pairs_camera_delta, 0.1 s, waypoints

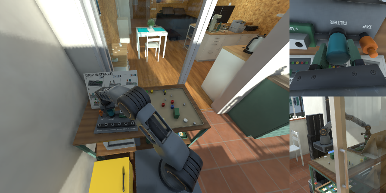R -267 110 746, -1 68 73, -95 23 -22, 44. Base. Head -7 47. Camera 693, 0 -68 -73

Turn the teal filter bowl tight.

position x=+0 y=+0 z=+0 rotation rx=+0.0 ry=+18.2 rz=+19.5 grip=-10 | base forward=+0 left=+0 turn_left=+0.0 | head pan=+0.3 tilt=+0.0
